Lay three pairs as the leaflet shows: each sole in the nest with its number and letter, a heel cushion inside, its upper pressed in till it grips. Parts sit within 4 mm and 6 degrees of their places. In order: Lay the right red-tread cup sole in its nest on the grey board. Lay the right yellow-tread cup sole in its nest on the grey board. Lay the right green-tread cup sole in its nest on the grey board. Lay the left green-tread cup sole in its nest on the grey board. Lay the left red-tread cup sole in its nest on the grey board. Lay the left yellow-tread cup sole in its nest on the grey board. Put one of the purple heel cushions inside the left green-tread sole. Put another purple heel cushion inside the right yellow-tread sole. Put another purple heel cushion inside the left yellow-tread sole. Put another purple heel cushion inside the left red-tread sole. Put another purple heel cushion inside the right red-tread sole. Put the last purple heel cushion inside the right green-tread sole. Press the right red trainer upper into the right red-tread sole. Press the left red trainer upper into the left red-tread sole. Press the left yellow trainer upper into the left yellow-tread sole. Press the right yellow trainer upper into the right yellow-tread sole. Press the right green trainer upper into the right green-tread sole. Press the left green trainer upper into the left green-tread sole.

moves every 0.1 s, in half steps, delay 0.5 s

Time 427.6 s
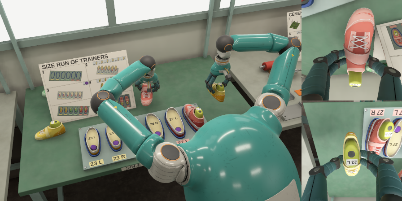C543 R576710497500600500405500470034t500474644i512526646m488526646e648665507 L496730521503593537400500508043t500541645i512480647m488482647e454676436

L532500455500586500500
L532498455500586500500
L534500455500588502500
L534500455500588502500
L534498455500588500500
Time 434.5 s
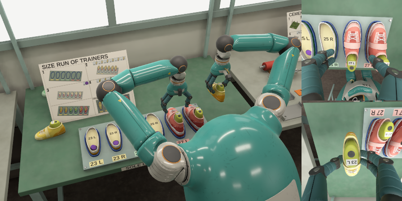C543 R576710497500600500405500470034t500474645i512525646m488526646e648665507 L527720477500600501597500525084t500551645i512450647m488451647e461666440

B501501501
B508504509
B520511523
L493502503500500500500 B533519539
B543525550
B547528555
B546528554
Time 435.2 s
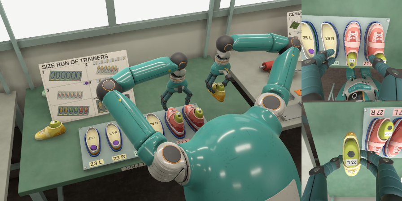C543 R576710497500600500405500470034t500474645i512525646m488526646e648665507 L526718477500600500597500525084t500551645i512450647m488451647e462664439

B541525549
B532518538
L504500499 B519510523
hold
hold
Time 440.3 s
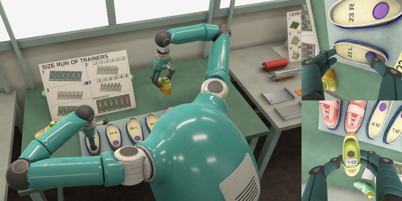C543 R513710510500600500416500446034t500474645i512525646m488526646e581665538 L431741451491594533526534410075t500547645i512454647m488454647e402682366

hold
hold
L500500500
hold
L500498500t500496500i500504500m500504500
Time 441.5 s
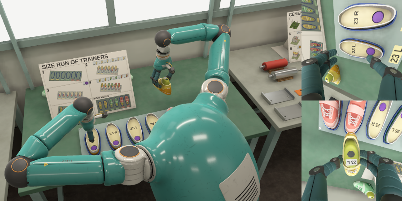C543 R513710509500600500416500446034t500474645i512525646m488526646e580665538 L431731451490594533527534410071t500544646i512457647m488457647e403678366

R399500426500510502500 L453496516495414493500m500497500e500498551
R399500426500512502500 L453500516497414491500
R398498428500512502500 L451500516497414491500
R400500429500510502500e392492441 L451500514500412490500
R398502428500510502500e400490433 L451498516502412490500
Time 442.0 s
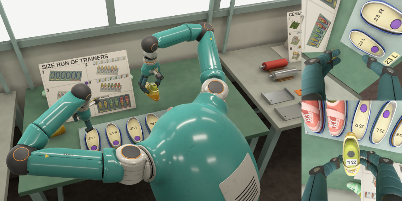C543 R496710498500600500413500451034t500474645i512525646m488526646e557662539 L423722454480596520569528434056t500536645i512464646m488464646e403674375

R399508426500510502500e407496428 L451500514504414490500
R399520426500510502500e410508422 L451500514505414493500
R400546429500510502500e412524418 L451500514505414493500
R404566433499510504500e422538422 L451498514507414493500
R418574442499510504500e435546430 L451500514509414495500
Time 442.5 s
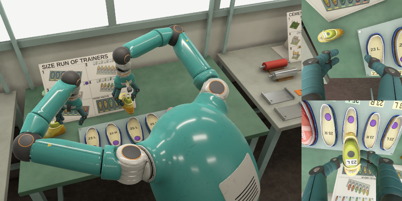C543 R468710477500600500408500460034t500474645i512525646m488526646e524660527 L410722458481598499598519506063t500540645i512460646m488461646e402675386

R437570455500508502500e451542441 L451500514509414495500
R460548473 L453502514511414496500
R482524489 L455508513510416500500
R494508497 L462522510508428501500
R498502500 L468534509506442501500
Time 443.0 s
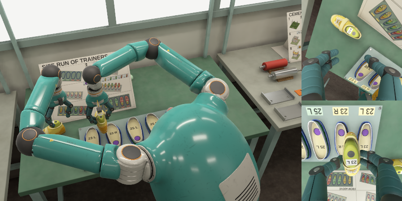C543 R441720457499600500405499470034t500474645i512525646m488526646e499664505 L396722461494599491563511577063t500540645i512460646m488461646e403676392

L479530507506462501500
L489520502504482501500
L496508499502494500500
L500502500
hold
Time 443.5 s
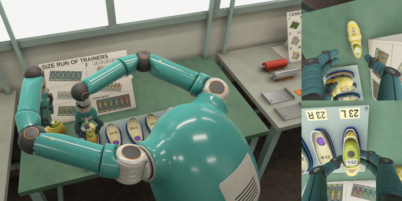C543 R431731450498600500404499473034t500474645i512525646m488526646e491671495 L384724465500600498490502600063t500540645i512460646m488461646e403678395

hold
R502498498500502500500
R505498497
R503500494
R503502494
R503506496
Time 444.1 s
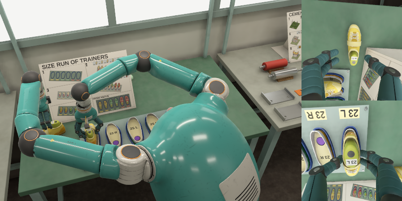C543 R431731450498600500404498473034t500474645i512525646m488526646e491671496 L381729465500600500472500596063t500540645i512460646m488461646e402680394

R500510500
R500514500
R500518500
R500522500
R500524500
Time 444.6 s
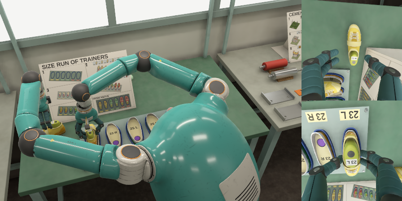C543 R432731449498600500403498474034t500474645i512525646m488526646e491671495 L381729465500600500472500596063t500540645i512460646m488461646e402680394

R502522500
R502522500
R502528500
R500530500t500532485i500474490m500473490
R500530500
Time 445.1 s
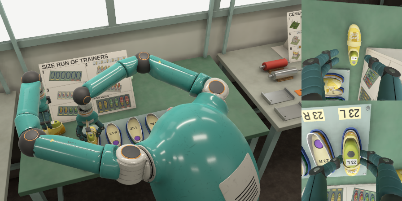C543 R432736449498600500403498474034t500474645i512525646m488526646e491673496 L381729465500600500472500596063t500540645i512460646m488461646e402680394

hold
R502526500
R502518500
R500506500
R500492500e501490496
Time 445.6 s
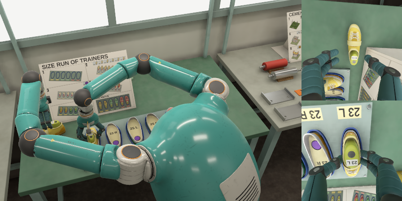C543 R432737449497600500403498474034t500474644i512525646m488526646e491675496 L381729465500600500472500596063t500540645i512460646m488461646e402680394

R500488500
R500484500
hold
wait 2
R500502500
R500508500 L500502500
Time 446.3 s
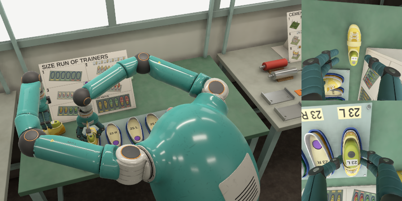C543 R432736449498600500403498474034t500474644i512525646m488526646e491673496 L381729465500600500472500596063t500540645i512460646m488461646e402680394

R502510500500502502500 L498504502
R502510500t500525491i500480494m500480494 L495508505
R500504500t500509498i500493499m500493499 L495520507
Rt500499500i500501500m500501500 L495534507500502500500
Rt500498500i500502500m500502500 L497548506
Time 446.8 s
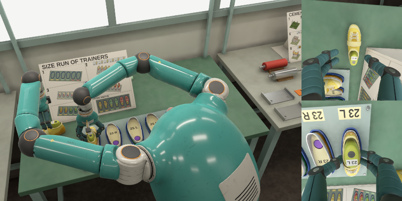C543 R432736449498600500403498474034t500474644i512525646m488526646e491673496 L381729465500600500472500596063t500540645i512460646m488461646e402680394

R500500500t500497500i500503500m500503500 L500554502
R500498500t500497500i500504500m500504500 L500550500
R500494500t500488501i500512500m500511500 L500540500t500496500i500504500m500504500
R500486500t500489501 L500526500t500488500i500512500m500512500
R500474502 L500512500t500488500i500512500m500512500
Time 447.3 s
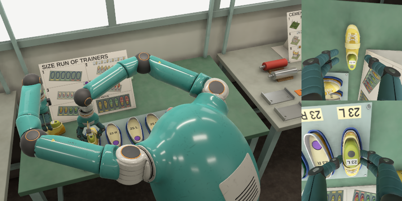C543 R432737449497600500403497475038t500472644i512527647m488527647e491674496 L380735467500600500473500596063t500540645i512460646m488461646e402682396

R500460502 L500504500t500488500i500512500m500512500
R501450506t500497500i500504500m500504500
R505442517502496500500t500497500e515464507 Lt500493498i500505499m500505499
R513440533502494500500 Lt500481493i500514496m500513496
R519436554502490500500 L504494499498502500500t500469486i500523492m500522492
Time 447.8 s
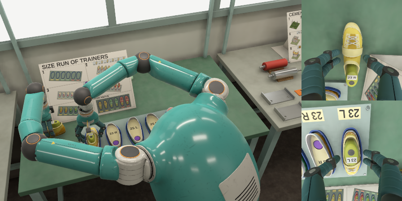C543 R432735449497600500403497475059t500461645i512537647m488537647e491673496 L380745467500600500473500596050t500534645i512466647m488467647e402687395

R527436571504486501500 L512486500498508500500t500468485i500525491m500523491e502482498
R532436588504482501500 L534462504500520500500t500467485i500527490m500526490e501476492
R536436599504480501500 L556440503502532502500e500474490
R537438604506480501500 L583424502500546502500t500468486e502468490
R537434604506478501500 L601412503500558500500e503460494
